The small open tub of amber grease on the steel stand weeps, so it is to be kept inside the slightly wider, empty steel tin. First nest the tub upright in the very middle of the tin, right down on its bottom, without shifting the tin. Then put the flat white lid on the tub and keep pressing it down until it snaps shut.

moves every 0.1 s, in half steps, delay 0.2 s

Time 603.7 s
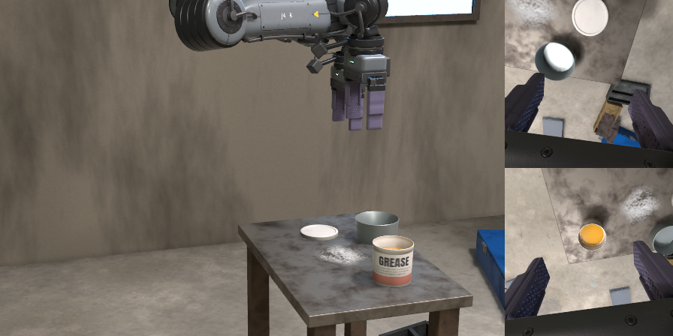C516 R557586646500600500473500596094e489533604 L558605726500600500472500596094e470537746

hold
R502504500500494500500 L498500508
R508512502500484500500 L495500521
R515526504500480500500 L486500546
R523538506500478500500 L480500569
R531550508500478500500 L476500587
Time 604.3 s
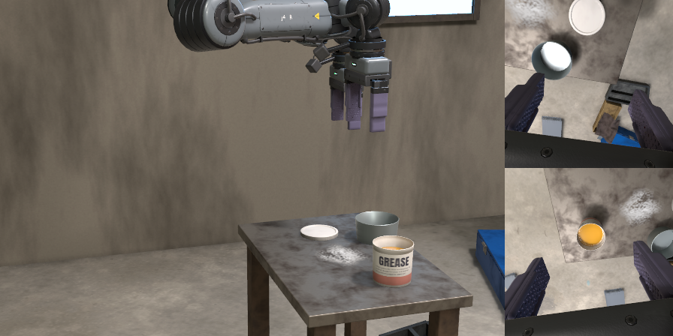C516 R559588647500600500465500594094e488533606 L557605729500600500472500596094e469537747

R537560508500478498500 L473500596
R541568509499476498500 L472500600
R539570510498476500500 L472500602
R539562508498478500500 L473500596
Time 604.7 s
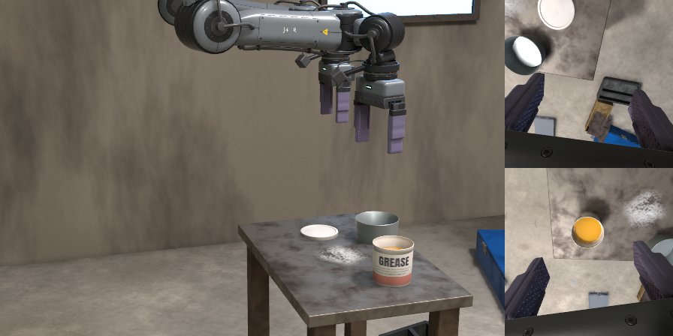C516 R566600648500600501450499586094e486537624 L551605749500600500472500596094e462537748

R533552507500478498500 L475500589
R526538505500478498500 L480502569
R516526502500478498500 L486500546
R511514499499484498500 L494500523
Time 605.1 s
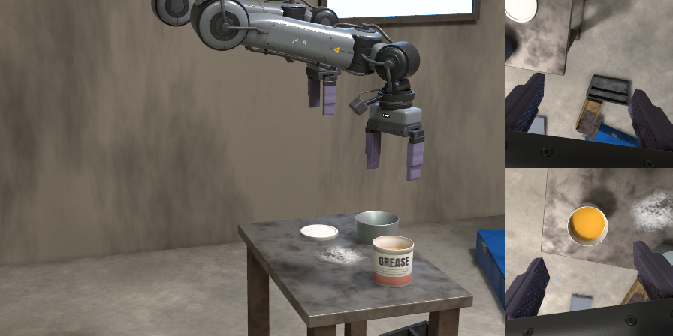C516 R573614650499600501435499576094e490536641 L545605770500600500472500596094e459537748

L498500508
R500500500500498500500 L500500502
hold
hold
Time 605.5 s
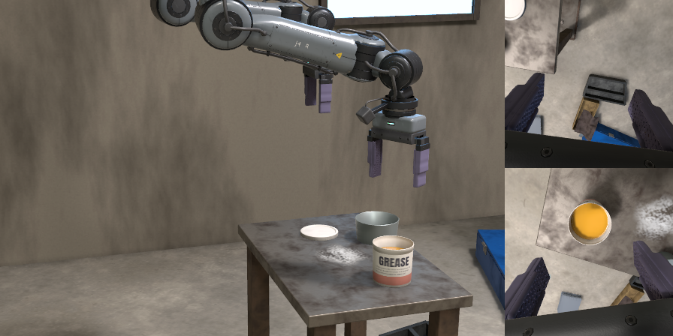C516 R575616651500600500428500569094e492536642 L544605774500600500472500596094e459537748

R500504500 L500504500
R500516500e501516504 L500516500e500516500
R500530500e501534502 L500532500e500534500
R500544500e501542502 L498544500e500542500
R500552498e502540507 L500552500e501540502
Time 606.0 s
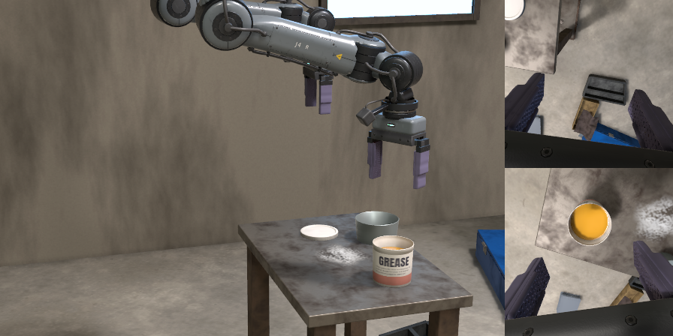C516 R575619651500600500428500569094e492540643 L544608774500600500472500596094e459541749

R500546500e501540504 L500548500e502540500
R500542502e500540500 L500542500e500540500
R500538500e500540498 L500538500e500540500
R500538498e500540498 L500538500e500540500
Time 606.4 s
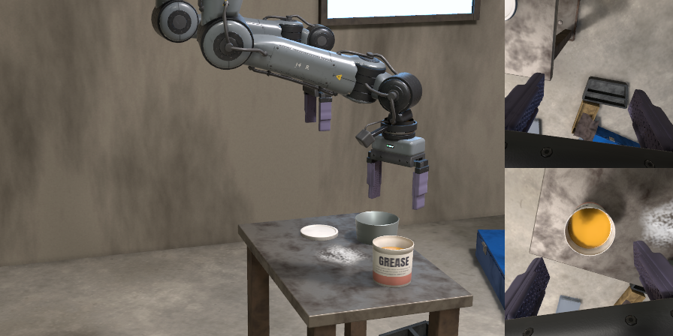C516 R575628651500600500428500569094e492546644 L544617774500600500472500596094e459548749

R502538500e500540500 L500538500e500540500
R500540500e500540500 L500540500e500540500
R500534500e499540496 L500534500e499540498
R500520500e498536491 L500520500e499534496
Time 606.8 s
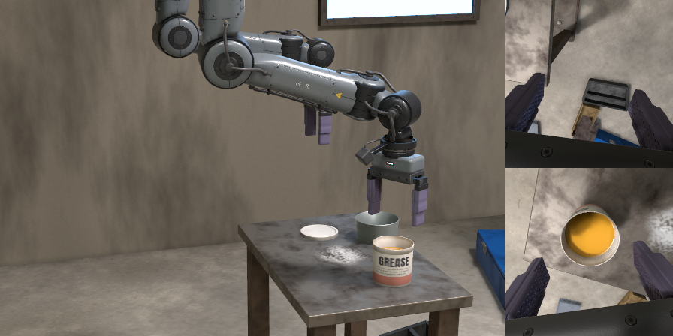C516 R575638650500600500428500569094e492558644 L544627774500600500472500596094e459559749

Le499516498
L500500500
hold
hold
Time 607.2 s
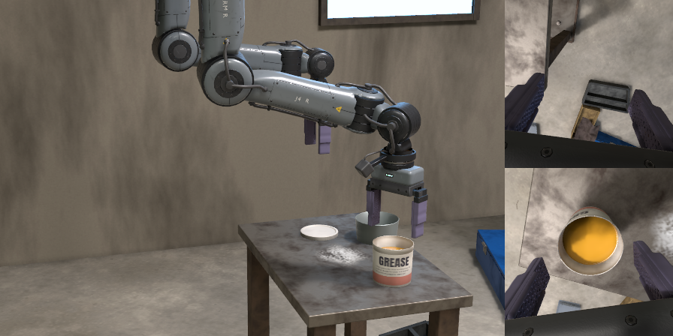C516 R575642650500600500428500569094e492562643 L544631774500600500472500596094e458563748

hold
R498512500
R496526499
R496542501
